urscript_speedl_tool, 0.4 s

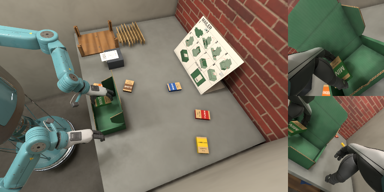R -200 700 169, 17 98 4, 96 -17 21, 66, tips 15 6 124, 22 87 125, 4 87 125. L -192 736 389, -1 100 1, -95 -1 -32, 80, tips 15 -1 125, 21 -96 126, 4 -96 125. Base. Camera 1617, 4 87 50, 100 -5 0

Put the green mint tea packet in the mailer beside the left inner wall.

speedl(in_tool([0.000, 0.000, 0.000, 0.00, 0.00, 0.00]), a=5) # right
rq_move(78) # right
set_thumb([0.000, 0.000, 0.000]) # right
set_index([0.000, 0.000, 0.000]) # right
set_middle([0.000, 0.000, 0.000]) # right
speedl(in_tool([-0.006, -0.014, 0.155, 0.00, 0.00, 0.00]), a=5) # left
rq_move(80) # left
set_thumb([0.000, 0.000, 0.000]) # left
set_index([0.000, -0.001, -0.003]) # left
set_middle([0.000, 0.000, 0.000]) # left
set_base([0.000, 0.000, 0.000])
